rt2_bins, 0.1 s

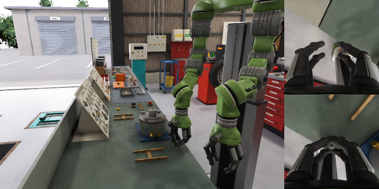R 473 89 36, 0 0 -100, 29 -96 0, 0, tips 18 -5 146, 18 6 147, -18 6 146, -18 -6 146. L 515 355 99, -1 0 -100, 18 -98 0, 37, tips 19 27 146, 18 -26 147, -18 -26 147, -18 27 146. Base. Camera 1040 719 519, -48 -83 -28, -87 50 -1

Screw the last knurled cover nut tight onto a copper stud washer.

0 127 115 140 129 129 139 255 128 128 128 128 128 128 128 128 128 128 128 128 128 128 128 128 128 128 179 128 128 128 128 128 128 128 128 128 128 128 128 128 128 128
